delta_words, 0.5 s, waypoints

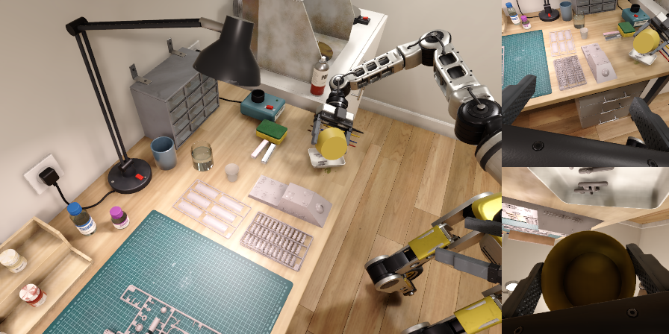R 248 728 712, -22 42 -88, 93 36 -6, 92. L 355 497 269, -62 50 60, 76 21 61, 110. Camera 819, 1 76 65, 100 -1 0

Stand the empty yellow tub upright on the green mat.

R left 41 up 35 near 55 tipaway 14 ccw 9 tipleft 13 close 5 L right 0
